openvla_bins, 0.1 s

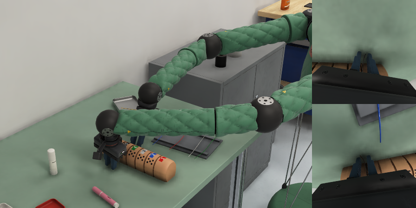R -79 161 1665, -27 96 7, 81 26 -53, 18. L -160 213 1567, -4 73 69, -79 -45 42, 18. Camera 923, -1 -89 -46

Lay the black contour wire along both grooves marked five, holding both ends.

129 123 128 128 128 128 42 127 124 124 128 128 128 42
